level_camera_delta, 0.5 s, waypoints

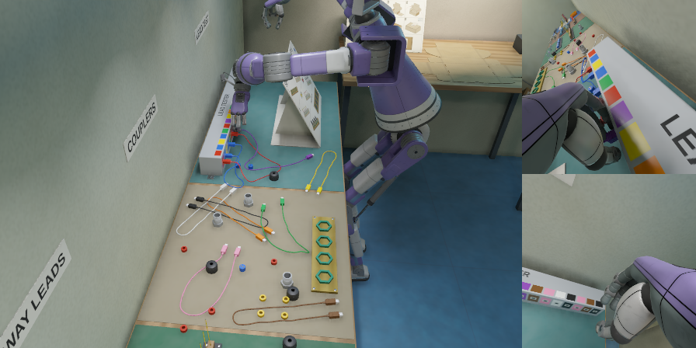R 47 632 1858, -1 100 0, -90 -1 43, 23, tips 15 28 124, 24 65 125, 6 66 125, -10 40 66. L -96 913 1510, 1 100 0, 10 0 99, 19, tips 13 -28 124, 24 -66 124, 5 -59 123, -10 -40 66. Base. Camera 966, 0 60 80, 100 1 0

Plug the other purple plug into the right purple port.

R497501499500500499499t500500500i500500500m500500500r500500500 L512462496500500502504t502499500i499501501m502492503r500500499 B500500500
